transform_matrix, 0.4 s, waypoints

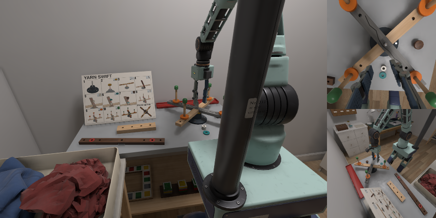R 460 -5 150, 0 0 -100, 31 -95 0, 47. Base. Camera -299 287 487, 89 -11 -44, -14 -99 -3
matrix: 0.952 0.307 -0.001 0.460 0.306 -0.952 -0.001 -0.005 -0.002 0.001 -1.000 0.150; gripper: 0.047
base: 0.000 0.000 0.000

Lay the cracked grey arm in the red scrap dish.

matrix: 0.721 0.693 0.002 0.532 0.693 -0.721 0.000 0.012 0.002 0.001 -1.000 0.143; gripper: 0.048
